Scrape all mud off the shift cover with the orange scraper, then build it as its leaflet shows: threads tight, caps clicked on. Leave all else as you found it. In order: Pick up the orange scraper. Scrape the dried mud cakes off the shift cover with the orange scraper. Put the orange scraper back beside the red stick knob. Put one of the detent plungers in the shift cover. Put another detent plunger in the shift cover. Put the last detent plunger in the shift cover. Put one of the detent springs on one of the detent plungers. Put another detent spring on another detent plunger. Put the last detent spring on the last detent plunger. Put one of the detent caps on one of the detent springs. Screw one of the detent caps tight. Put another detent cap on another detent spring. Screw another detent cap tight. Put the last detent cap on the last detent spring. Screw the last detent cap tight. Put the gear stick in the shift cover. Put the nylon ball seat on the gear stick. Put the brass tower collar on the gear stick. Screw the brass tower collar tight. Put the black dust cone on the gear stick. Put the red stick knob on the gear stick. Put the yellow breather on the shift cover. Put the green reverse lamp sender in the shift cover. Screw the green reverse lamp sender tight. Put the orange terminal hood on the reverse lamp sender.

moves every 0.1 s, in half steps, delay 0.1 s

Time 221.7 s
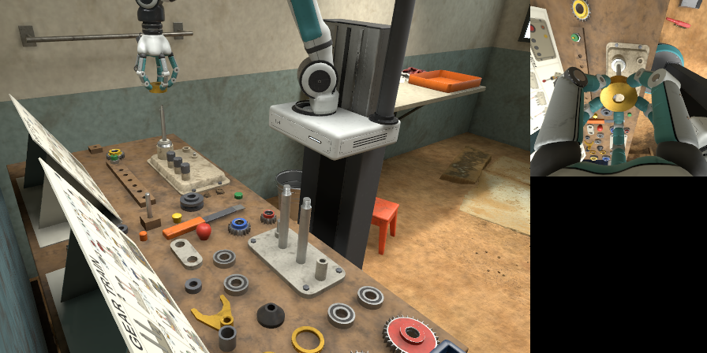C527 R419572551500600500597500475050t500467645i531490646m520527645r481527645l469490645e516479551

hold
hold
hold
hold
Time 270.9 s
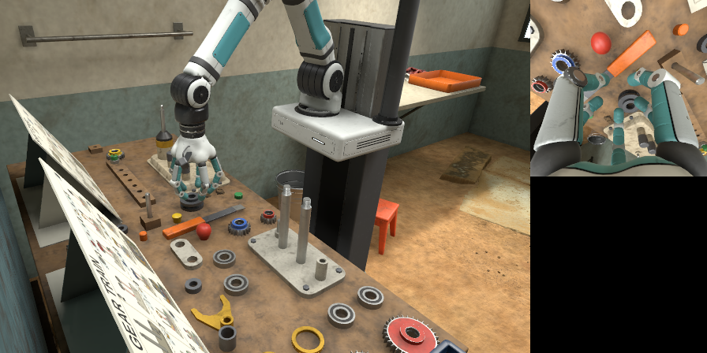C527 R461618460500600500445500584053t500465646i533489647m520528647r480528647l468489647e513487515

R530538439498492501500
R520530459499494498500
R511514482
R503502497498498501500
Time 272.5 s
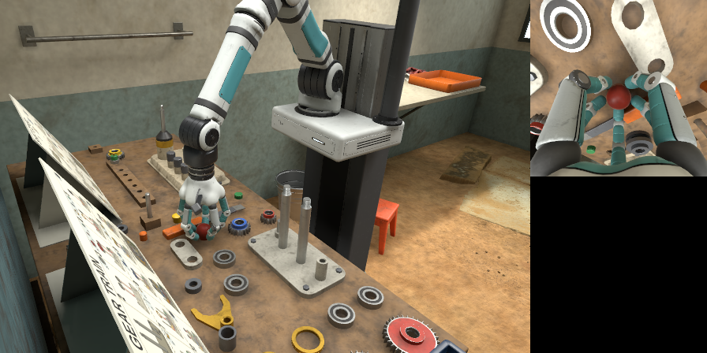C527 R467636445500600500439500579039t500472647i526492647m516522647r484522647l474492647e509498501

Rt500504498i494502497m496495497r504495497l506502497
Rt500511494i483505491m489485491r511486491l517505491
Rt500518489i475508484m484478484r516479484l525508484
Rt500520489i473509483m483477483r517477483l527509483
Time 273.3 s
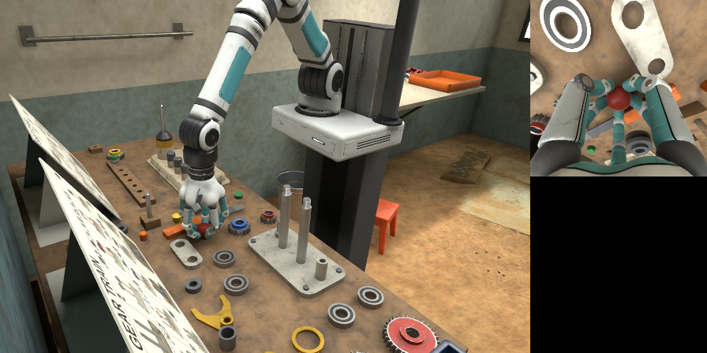C527 R467636445500600500439500579030t500477646i522493646m514519646r487519646l478494646e509498501

hold
R497476510
R491456522
R480444547
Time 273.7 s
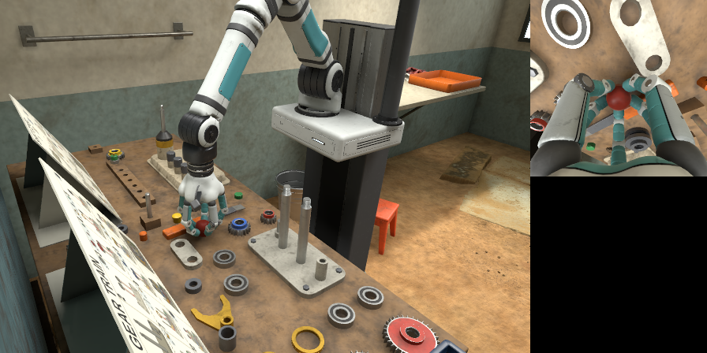C527 R466632447500600500439500579030t500477646i522493646m514519646r487519646l478494646e509497502

R471440569
R465438582500502500500
R464440585
R464444585
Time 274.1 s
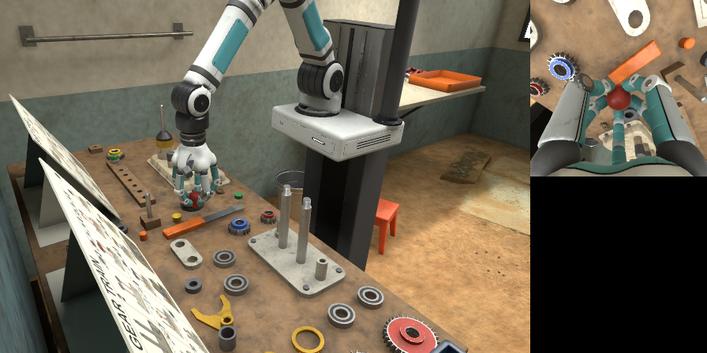C527 R460620462500600499440501580030t500477646i522493646m514519646r487519646l478494646e512489514

R463446587
R463448587
R461448588t500519489i473510482r516476482l528507482
R461448590
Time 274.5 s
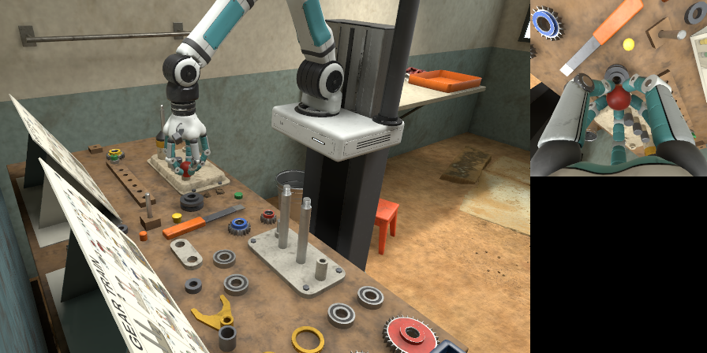C527 R451608481500600499440501580030t500477646i522493646m514519646r487519646l478494646e516482527

R461450590
R461452590502502499500
R461452590
R461452590
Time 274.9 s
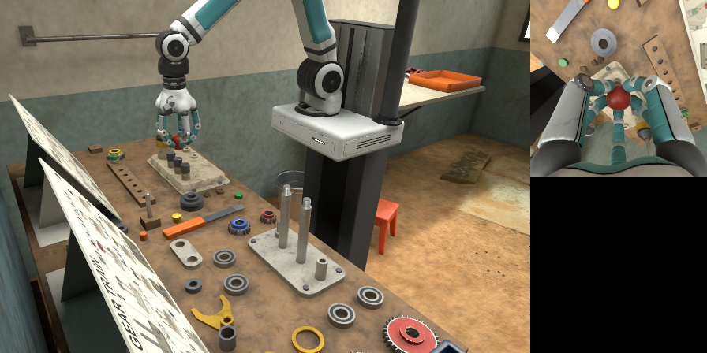C527 R443597500500600499441501580030t500477646i522493646m514519646r486519646l478493646e519479536

R462454592500500500500
R462456592
R460458592
R460460592
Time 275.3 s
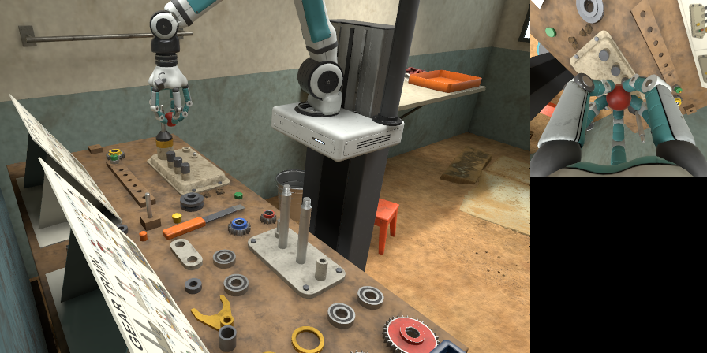C527 R435589518501600499441501580030t500477646i522493646m514519646r486519646l478493646e521478543

R460462592
R460468592
R461476590
R470496572
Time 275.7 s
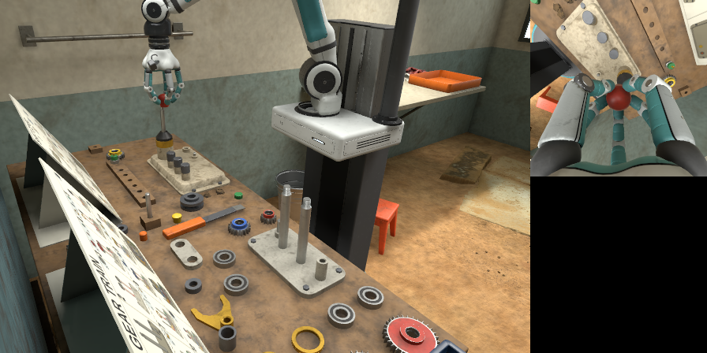C527 R426581538501600499441501580030t500477646i522493646m514519646r486519646l478493646e519478547

R479512550503502501500i473509483l527509483
R490510525
R498502507
hold
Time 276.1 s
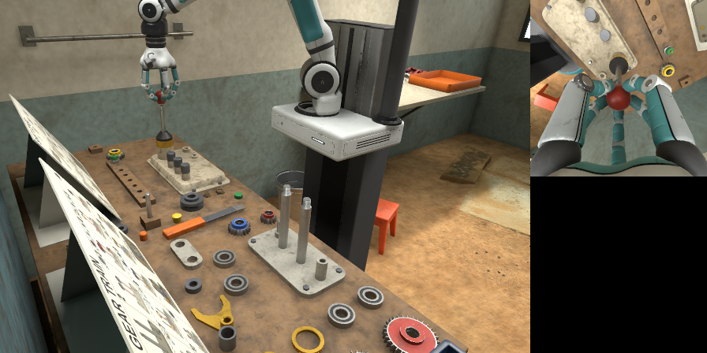C527 R420581550500600500441500581030t500477646i522493646m514519646r486519646l478493646e514480550

hold
hold
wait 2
R504498499
hold
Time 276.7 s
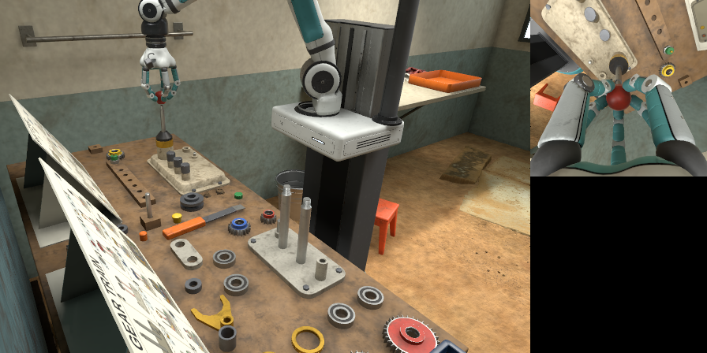C527 R421581550500600500441500581030t500477646i522493646m514519646r486519646l478493646e515479550

hold
hold
R500510500t500526484i465512474m478469472r522470474l535511474
R501520496t500527483i463512472m477468470r523468472l537511472
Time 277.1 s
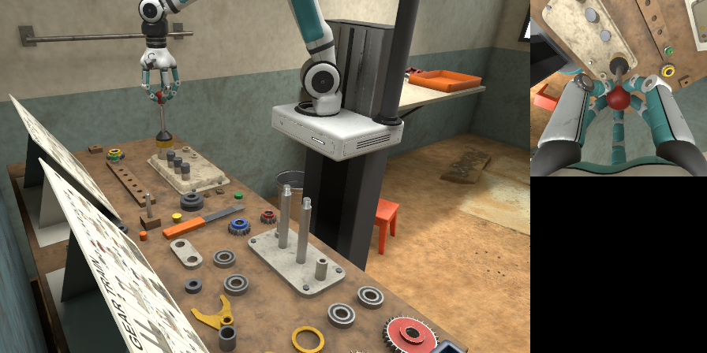C527 R421582550500600500441500581030t500477646i522493646m514519646r486519646l478493646e515479550

R501522497t500527482i463512471r523468471l537511471
R502520499
R503516501
R503512501
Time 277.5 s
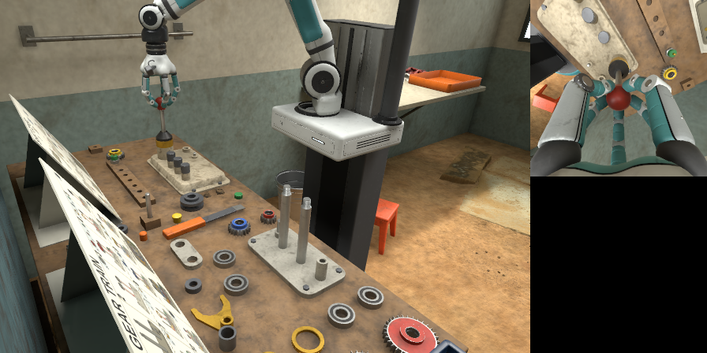C527 R420586549500600500441500581029t500477645i522493646m514518646r487518646l478493646e513480549

R503516501t500528481i462513470m476467468r523468470l538511470
R503522501t500529481i462513469r523467469
R503528501t500530480i461513468r524467468l539512468
R503532501i460513467m475466467r524466467l540513467
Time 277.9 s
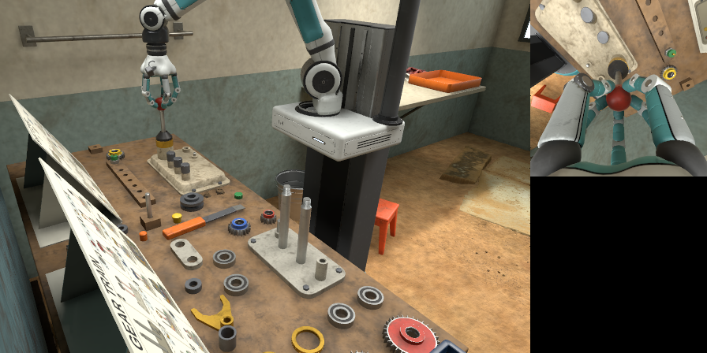C527 R421587549499600500441499581029t500478645i522493645m514518645r487518645l479493645e512480549

R503536501t500531479i460513466m475466466l540513466
R503542501i459513466r525466466
R503542501499500496500t500531478m474465465r525465466l541512466
Ri458513465m474464464r525465465l541513465
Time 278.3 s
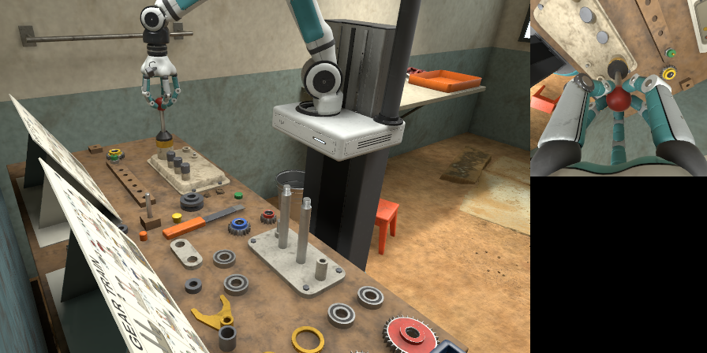C527 R421587549498600500441499581029t500478645i522493645m514518645r487518645l479494645e512480549

Rt500532477i458514463m474464463r525464464l542513464
hold
R503540501t500533476i457514461m473463461r526464462l543513462
R503530501
R503518501
R503508501
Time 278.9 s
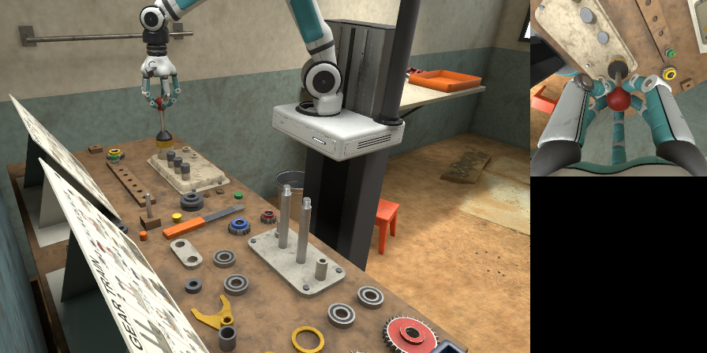C527 R420587549499600499442500581028t500478645i522493645m514518645r487518645l479494645e512481549

R503500501t500526484i464512474m478470474r521470474l535511474
R503498501t500510495i486505493m491488493r508488493l514504493
Rt500500499i499500500m500499500r500499500l501500500
Rt500500499i500500499m500500499r500500499l500500499
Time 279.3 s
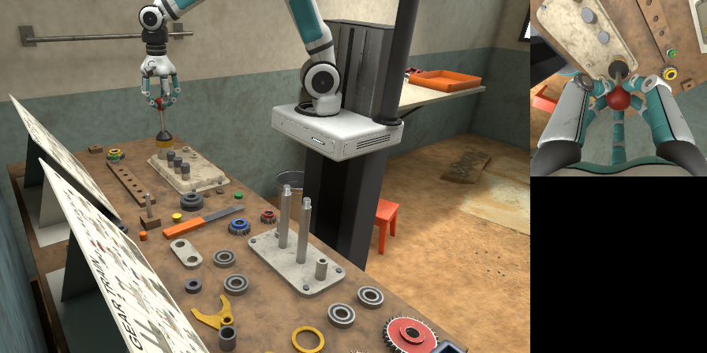C527 R420587549500600499442500581030t500477645i522493646m514519646r487519645l478493646e513480549

Rt500500499i500500499m500500499r500500499l500500499
Rt500500499m500500499r500500499
Rt500498500i501500500m501501500r499501500l499500500
Rt500493500i507498500m504506500r496506500l493498500
Rt500490501i510497501m506509501r494508501l490497501
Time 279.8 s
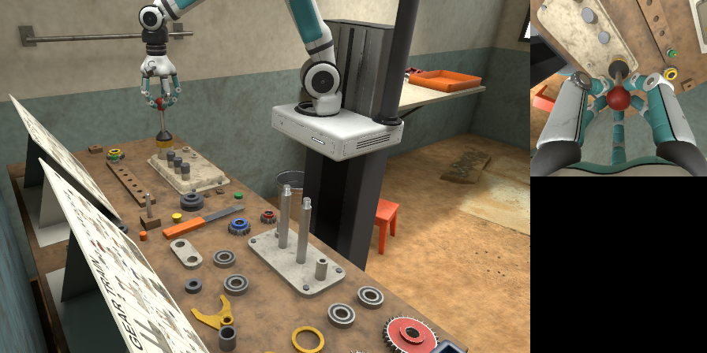C527 R421587549500600499441501581035t500474645i524492646m516520646r485521645l476493645e512480549

Rt500493501m504507501
Ri504499501r497504501l496498501
R502490499m500501500
R503468501
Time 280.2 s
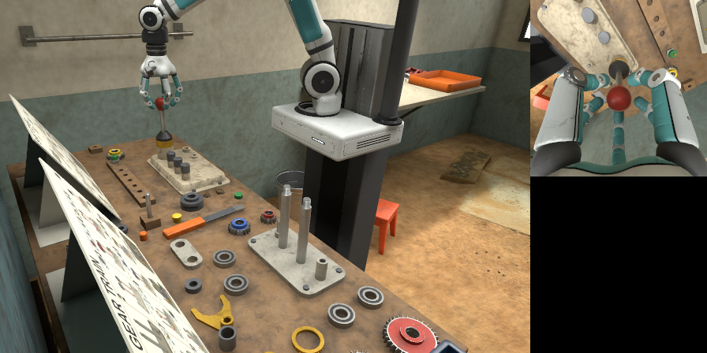C527 R421587549500600499441501581052t500466646i533489646m520528646r480527646l468490646e512480549

R504450494t500502500i498501500m499498500r501498500l502501500
R510444475500498500500t500504500i495502500m498496500r502497500l504501500
R516458450500494500500t500504500l504501500
R525494426500494500500t500504500i495501500m497496500r502497500l504501500
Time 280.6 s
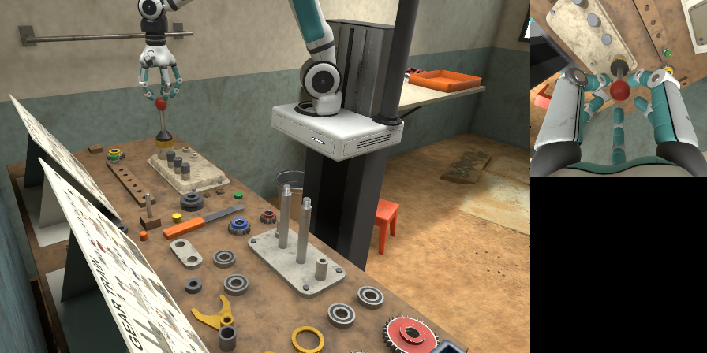C527 R421578546500600499441501581050t500467646i532490647m519527646r481527646l469490646e517479549

R530526409500494500500t500504500i495501500m497496500r502497500l504501500
R531542407500494500500t500504500r502497500l504501500
R530550409498494501500r502497500l503501500
R529554412498494501500t500505498i492503496m495494497r504494497l507503497
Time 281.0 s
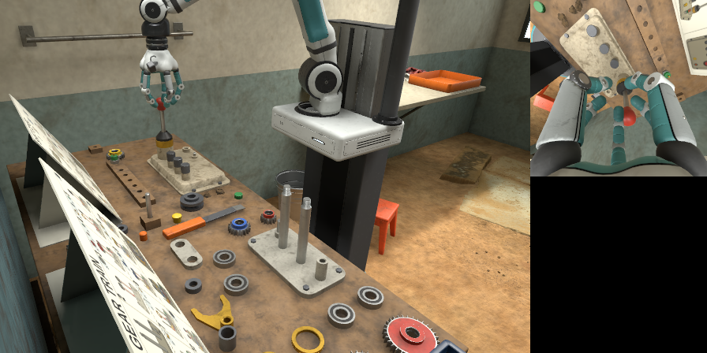C527 R426580530500600500437500578041t500472646i526491647m517523646r483524646l473491647e519478545

R529556414498494501500t500500501i499500500m499500500r500500501l501500500
R527556414498492501500t500499500i499500500m499500500r500499500l501500500
R528558416497492499500t500505498i493502497m496494497r504494497l507502497
R528560416498494501500t500500501i502500501m501501501r500500501l499500501
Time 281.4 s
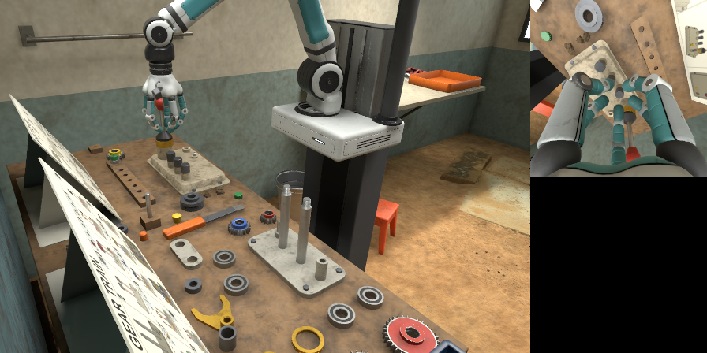C527 R433594508500600500433500574035t500474646i523492646m514520646r485521646l477492646e516480538

R527562419498494501500t500499501i503499501
R527562421498494501500r498503502
R527562421498494501500i503499501l497499501
R527562419498494501500
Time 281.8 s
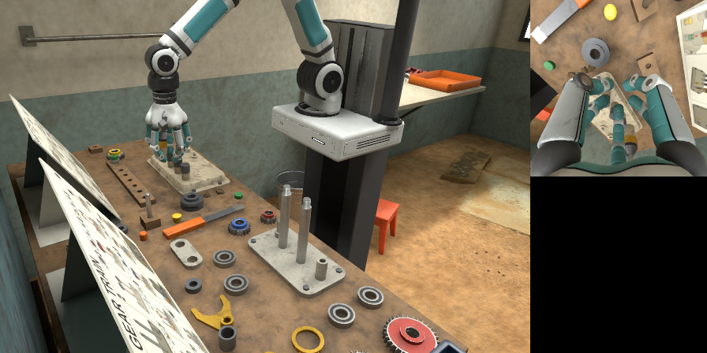C527 R439608489500600500430500571034t500474647i523492646m514520646r485520647l477492646e510484529

R526564421498492501500
R524566424498492501500
R522562431498494501500
R518550449
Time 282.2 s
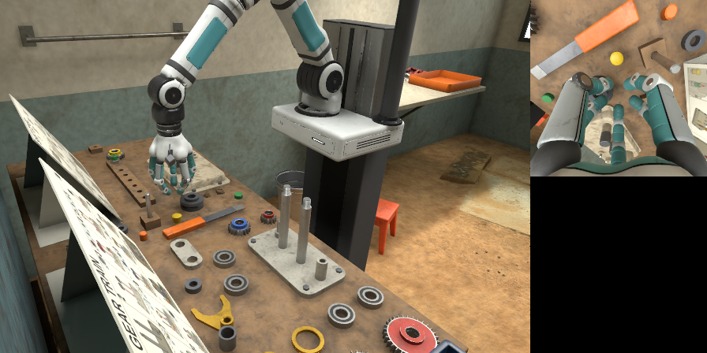C527 R445623471500600500426500567035t500474647i524492647m515521647r485521646l475492647e504491517

R510534469497498499500
R504516488
hold
hold
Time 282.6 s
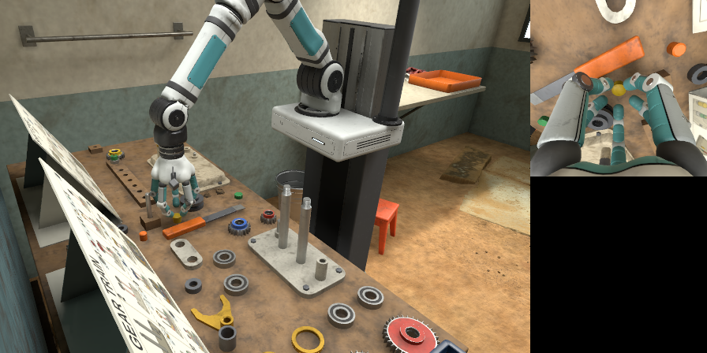C527 R447631462500600499425501566035t500474647i524492647m515521647r485521646l475492647e501496511

hold
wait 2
R499498504
hold
hold
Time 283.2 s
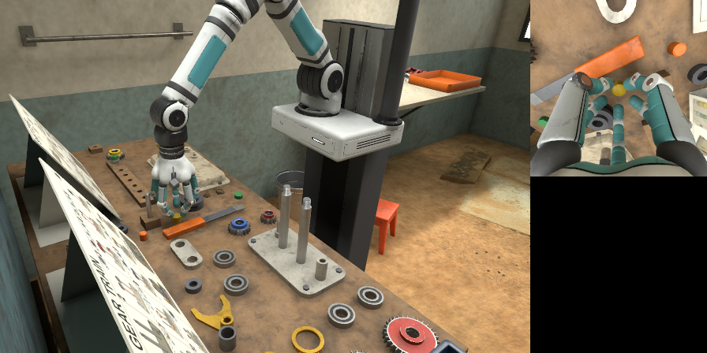C527 R447631462500600499424501566035t500474647i524492647m515521647r485521646l475492647e501496511

hold
R498510505
R496520506
R498524505
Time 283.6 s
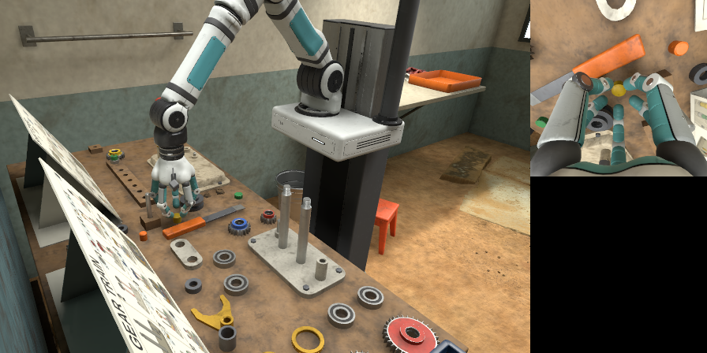C527 R447633463500600499424501566035t500474647i524492647m515521647r485521646l475492647e501497511

R499522504t500502500i499501500m499499500r501499500l502501500
Rt500506500i495502500m497496500r503496500l505502500
Rt500509500i492503500m495493500r505493500l509503500
R501498502t500508500i490503500m494491500r506492500l510503500
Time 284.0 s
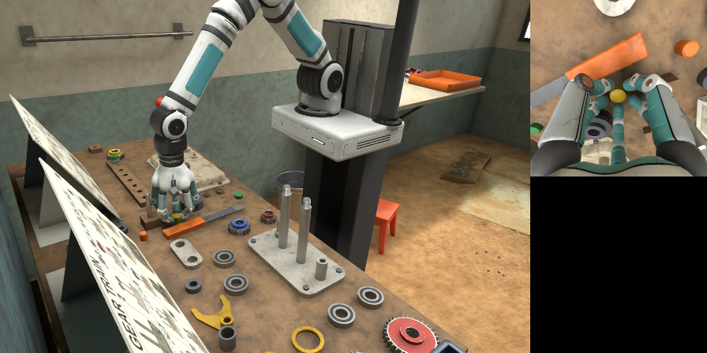C527 R447637463500600499424501566030t500477647i522493647m514519647r486519647l478493647e499499509

Ri495502500m497495500r503496500l506502500
Rt500502499i498500499m499498499r501499499l502501499
Rt500509495i488504493m493489492r507490493l512504492
Rt500517490i478507485m486481484r514481485l523507484
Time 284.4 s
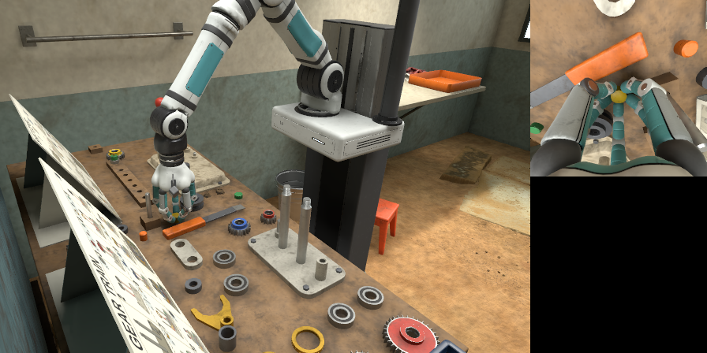C527 R447637463500600499424501566022t500482647i518494647m511516648r489516647l482494648e499499509

Rt500521486i472509479m482475479r518476480l529509479
R499494503r517477481l528509480
R499476504t500520487i473509481
R501454510501502502500
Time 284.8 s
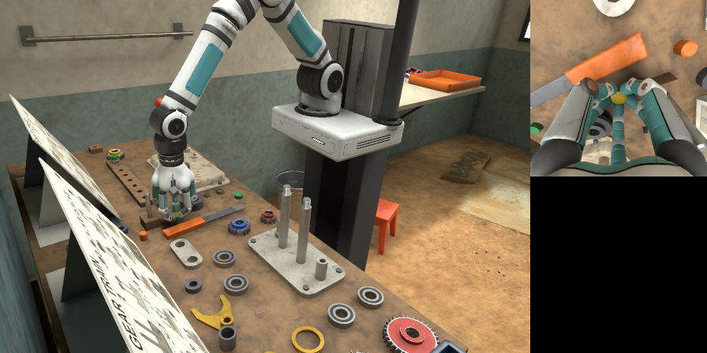C527 R446636463500600499424501566018t500483646i516495646m510514646r490514646l484495646e499499509

R502434529500506500500
R500424549500508500500
R497432571502508499500
R498448585502508499500
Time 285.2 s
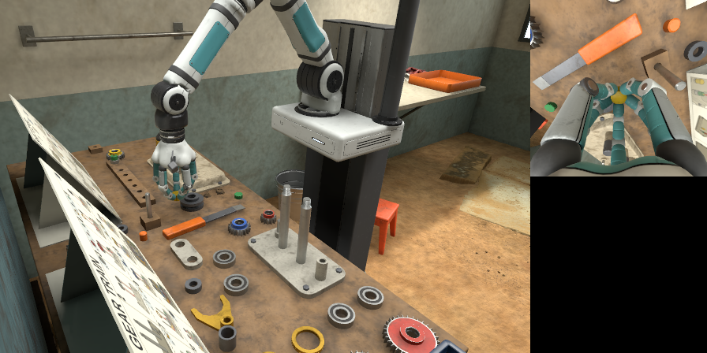C527 R446622471500600499427500569018t500483646i516495646m510514646r490514646l484495646e505491517

R497464596500510500500
R499474600500510500500
R498482602502510499500
R498488604502508499500
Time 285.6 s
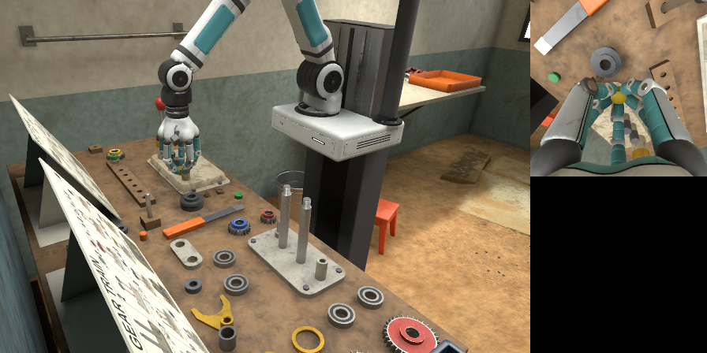C527 R446614492500600499433501574018t500483646i516495646m510514646r490514646l484495646e511484529

R498494604502508499500
R498500604502510499500
R498504602500510500500
R498506602501508502500
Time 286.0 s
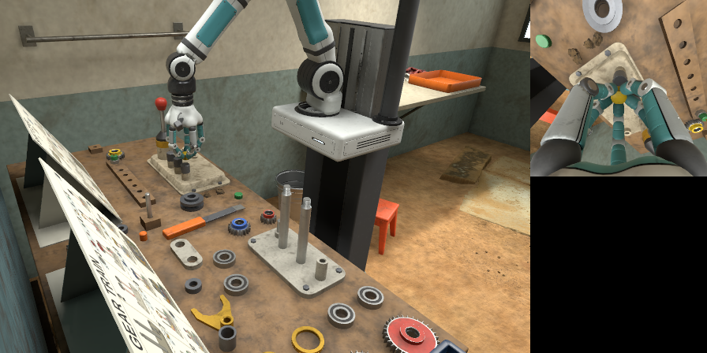C527 R445614515500600499438501579018t500483646i516495646m510514646r490514646l484495646e514480538

R499510602503508501500
R499514602502510499500
R498520598502510499500
R498526592503508501500
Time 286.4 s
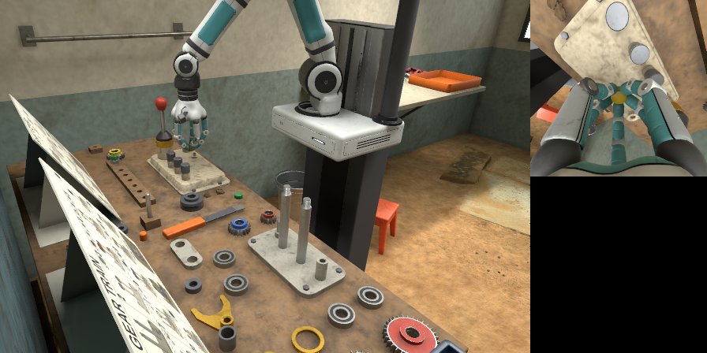C527 R445617537500600499444501583018t500483646i516495646m510514646r490514646l484495646e514480545

R499530570503506501500
R499528547502504499500
R502516523
R502504506
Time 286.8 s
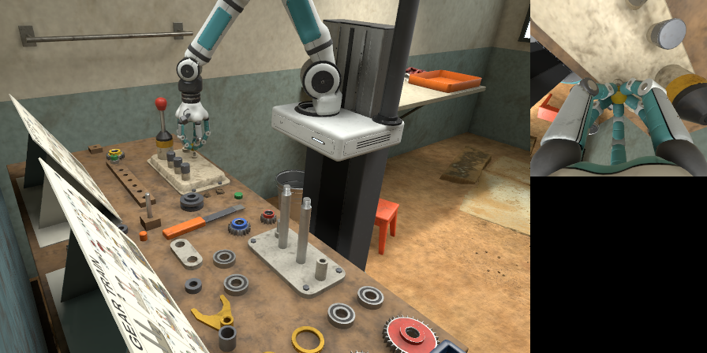C527 R445623551500600500447500585018t500483646i516495646m510514646r490514646l484495646e510481550

hold
hold
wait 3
R502498499
hold
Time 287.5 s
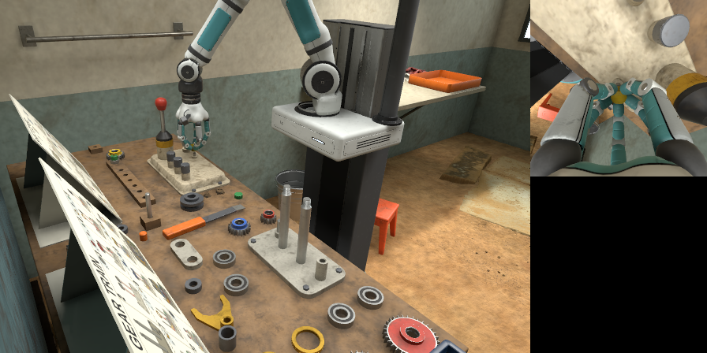C527 R445623551500600500447500585018t500483646i516495646m510514646r490514646l484495646e509482550

hold
R500500500
hold
R502504499t500528480i464512469m477468467r523469468l537512468
R504512499t500532475i459513461m474464458r526465459l542513459
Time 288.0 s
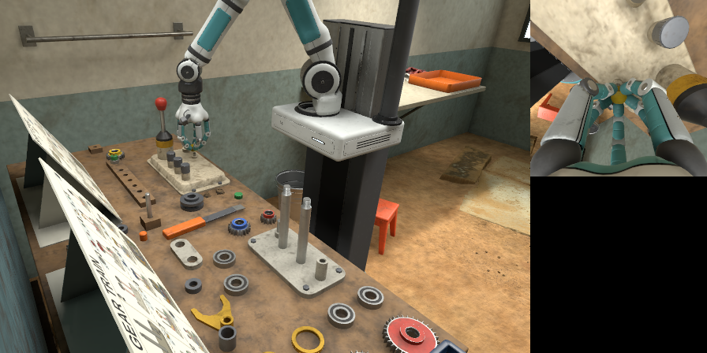C527 R444623551500600500447500585018t500483646i516495646m510514646r490514646l484495646e509482550

R504520501t500532474i459513460m474464457r526464458l542513458
R503520501m474464458
R501518502t500532474i458513459m474464457
R500516500
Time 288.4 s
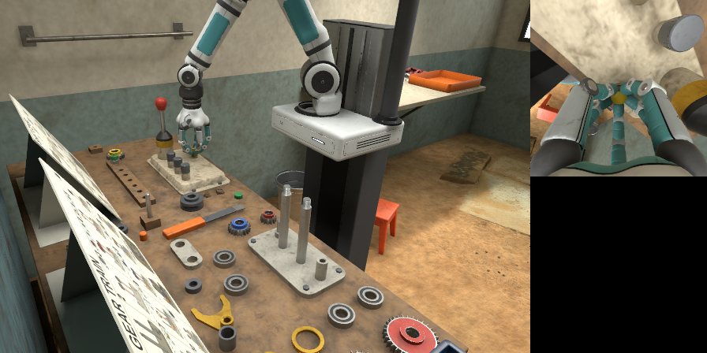C527 R445627550500600500447500585017t500484645i516495645m510514646r490514645l484495646e506483550

R500516500
R501524502
R501532502t500533473i458513458l543513457
R501536502
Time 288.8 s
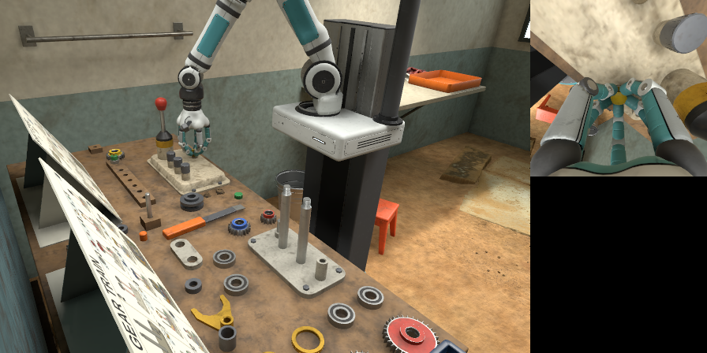C527 R445628550500600500447499585017t500484645i516495645m510514645r490514645l484495645e505484550

R501540502
hold
R501538502499502498500
hold
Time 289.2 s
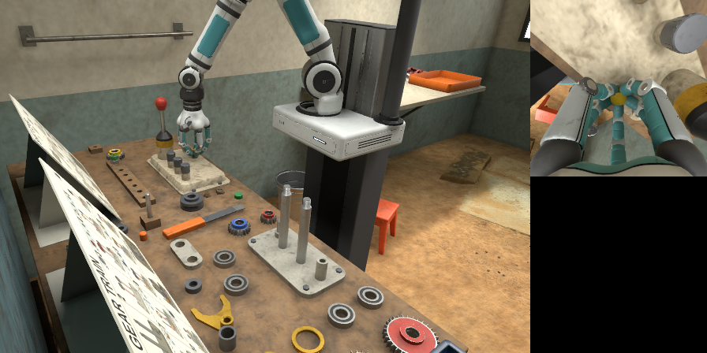C527 R445629550499600500447499585017t500484645i515495645m509514645r490514645l484495645e504484550

hold
R500528500
R501518502
R501508502500500500500
R501502502t500526482i466511472m479470472r522471472l535512471
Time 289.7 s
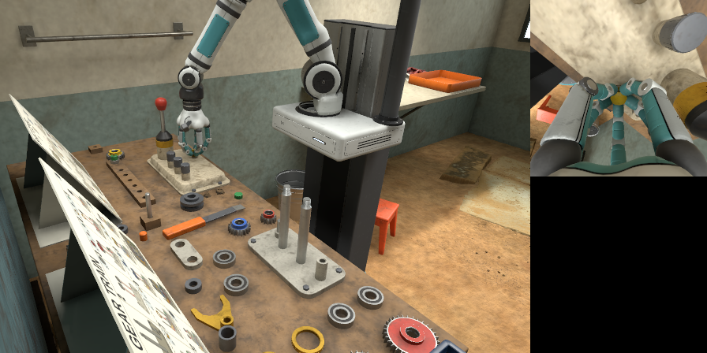C527 R445628550500600500448500585017t500484645i516495645m509514645r490513645l484495645e505484550

R501500502t500510495i486504493m492488493r509488493l514505493
Rt500499500i499500500m499500500r500499500l501500500
Ri500500499m500500499r500500499l500500499
Rt500500499i500500499m500500499r500500499l500500499
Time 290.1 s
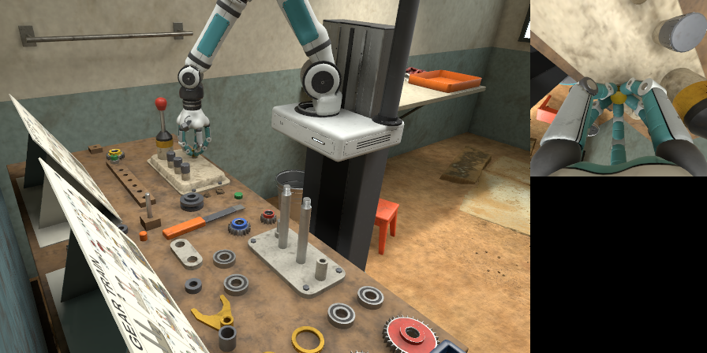C527 R445628551500600500448500585019t500482646i517495646m510515646r489514646l483494646e506484550

Rt500500499m500500499r500500499l500500499
Rt500498499i501500499m501502499r499502499l499500499
Rt500493500i507498500m504506500r496506500l493498500
Rt500490500i509497500m506508500r495508500l491497500
Rt500493501i509497501m505506501r496506501
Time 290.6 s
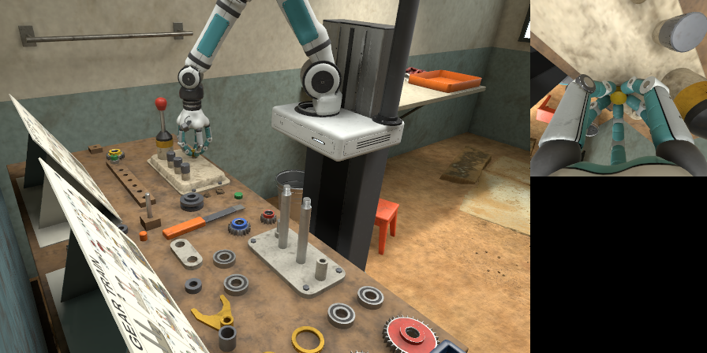C527 R445628551500600500448500585026t500479645i519494645m512517645r487517645l480493646e505484550

Rt500497501i504499501m503503501r498503501l496499501
R502488499500498500500t500499501l500500501
R501468496500496500500t500507497i488504495m493490495r507491495l512504495
R500456481500486500500t500500501i500500501m500500501r500500501l501500500
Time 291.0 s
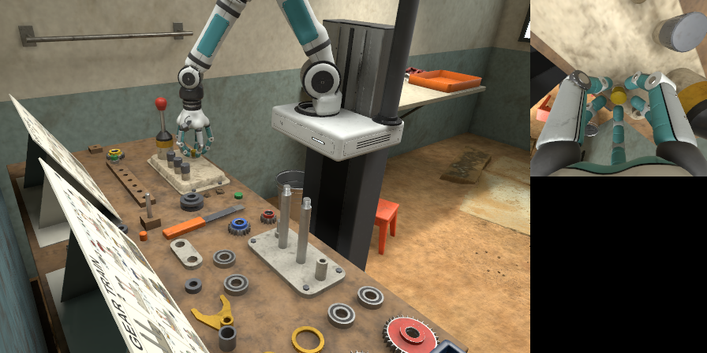C527 R445628551500600500447500585040t500472646i527491646m517523646r483523646l473491646e506483550

R496452459500470500500t500502500i498500500m499498500r502498500l503501499
R488456443500458500500t500510496i487504494m492489494r508489494l513504494
R476462438500454500500t500500501i501499501m501501501r499501501l498499501
R461468444500454500500l495499502
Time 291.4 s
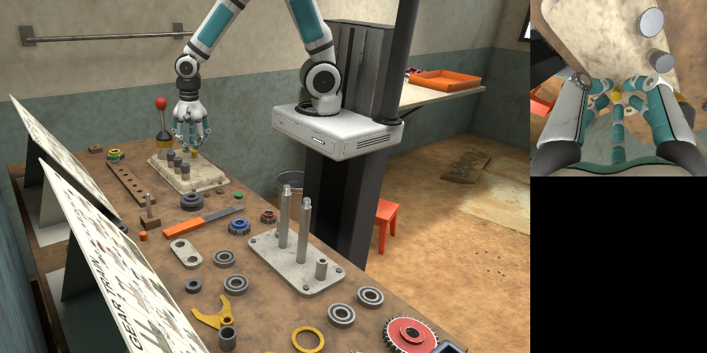C527 R444618542500600500431499572029t500476645i521493645m513518645r487518645l480493644e513480547

R450476448499454498500t500494503i509497504
R443484452499454498500
R437490458498454501500
R433494466498454501500
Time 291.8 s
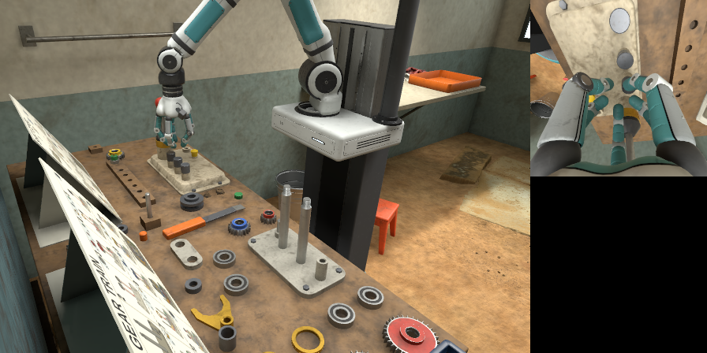C527 R433612530500600501410500544035t500474647i524492646m515521646r485520646l476492646e508482543

R431498473500456500500
R429502478500456500500
R426506483498454501500
R425508492498454501500
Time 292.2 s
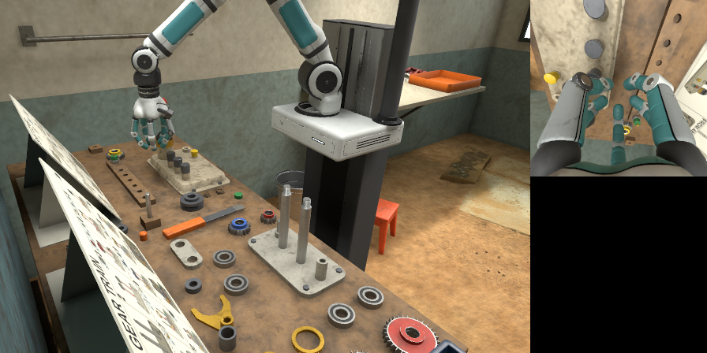C527 R417612523501600501400501510035t500474647i525492646m515521646r485521646l475492646e497489540

R425512498499454503500
R425514505499454503500
R428516512501454502500
R432520524501456502500
